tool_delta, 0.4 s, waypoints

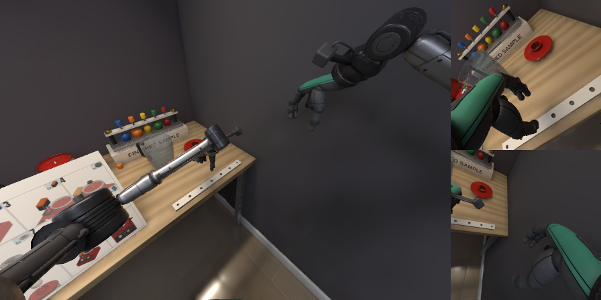R 218 204 386, -1 100 -1, -26 1 97, 63, tips 15 7 125, 24 85 125, 6 85 125, -10 40 66, -22 39 59. L -77 445 455, 1 100 1, 63 0 -77, 47, tips 15 -16 124, 24 -78 126, 6 -78 125, -10 -40 66, -22 -39 60. Base. Head 0 36. Camera 570, 0 63 78, 100 0 0

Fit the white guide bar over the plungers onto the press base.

R500500500500500500501t500500500i500500500m500500500r500500500l500500500 L514504520500500490499t500500500i500500500m500501500r500500500l500500500 B500500500 E499499
